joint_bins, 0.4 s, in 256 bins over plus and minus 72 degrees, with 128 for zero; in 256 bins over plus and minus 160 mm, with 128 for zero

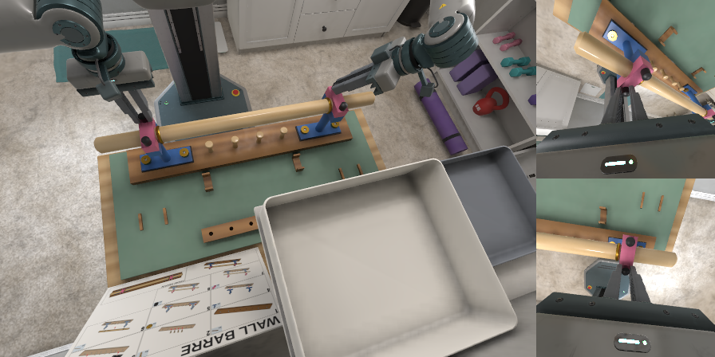R joints 99 37 -88 126 -81 92 -91, 468 -137 231, 1 0 -100, 0 -100 0, 18. L joints 100 68 -97 100 -55 97 -101, 471 380 234, -36 -38 -85, 71 -70 1, 18. Torso joints 651. Base. Camera 838 16 772, -27 18 -95, 25 96 11

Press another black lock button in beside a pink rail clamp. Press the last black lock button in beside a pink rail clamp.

130 128 129 127 131 129 127 0 130 128 129 127 129 130 129 0 127 128 128 128
